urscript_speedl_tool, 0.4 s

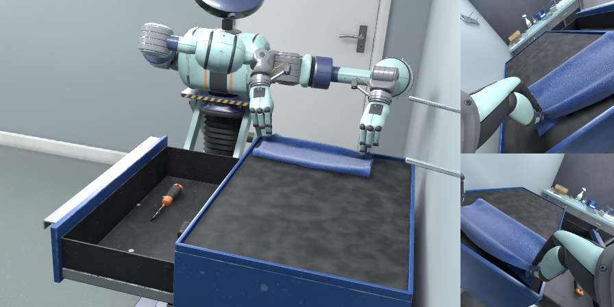R 144 581 1605, 20 98 -4, -19 0 -98, 0, tips 17 37 124, 18 53 125, 7 45 63, -10 43 55. L 406 582 1502, 0 100 -1, 35 1 94, 0, tips 16 -39 124, 17 -55 126, 7 -45 63, -10 -43 56. Camera 779, 2 38 93, 100 -6 0

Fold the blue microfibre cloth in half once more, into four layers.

speedl(in_tool([0.001, -0.002, 0.004, 0.00, 0.00, 0.00]), a=5) # right
rq_move(255) # right
set_thumb([0.000, 0.000, 0.000]) # right
set_index([0.000, 0.000, 0.000]) # right
set_middle([0.000, 0.000, 0.000]) # right
set_ring([0.000, 0.000, 0.000]) # right
speedl(in_tool([0.000, 0.002, 0.003, 0.00, 0.00, 0.00]), a=5) # left
rq_move(255) # left
set_thumb([0.000, 0.000, 0.000]) # left
set_index([0.000, 0.000, 0.000]) # left
set_middle([0.000, 0.000, 0.000]) # left
set_ring([0.000, 0.000, 0.000]) # left
